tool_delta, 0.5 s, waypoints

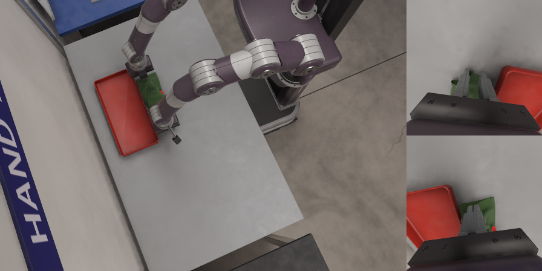R -260 1421 568, -1 100 0, 92 1 38, 2. L -156 1449 354, 2 100 1, -92 2 -38, 24. Base. Camera 1462, -1 98 22, 100 1 0

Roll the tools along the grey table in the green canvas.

R500501499500500500503 L500500501500500500476 B500500500
